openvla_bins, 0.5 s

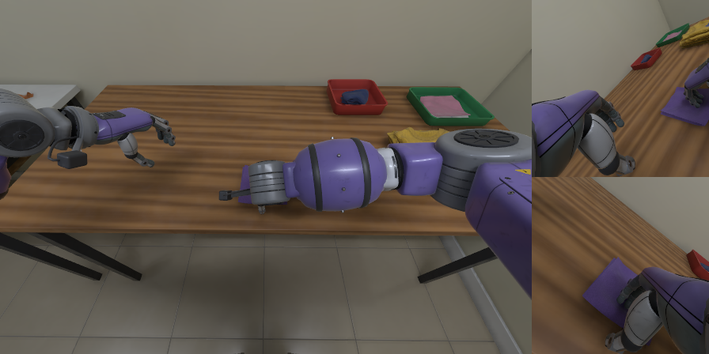R -11 64 571, 0 67 74, -2 -74 67, 51, tips 15 14 124, 21 81 126, 4 80 125, -13 80 122. L -240 -59 465, 12 45 88, -49 80 -35, 49, tips 15 -15 124, 21 -79 125, 3 -80 126, -13 -80 122. Base. Head 0 52. Camera 506, 0 -62 -78

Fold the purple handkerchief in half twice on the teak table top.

130 151 109 129 130 130 133 128 128 128 128 127 128 128 128 128 128 128 128 128 128 128 128 128 128 131 128 128 128 128 128 128 128 128 128 128 128 128 128 128 128 128 128
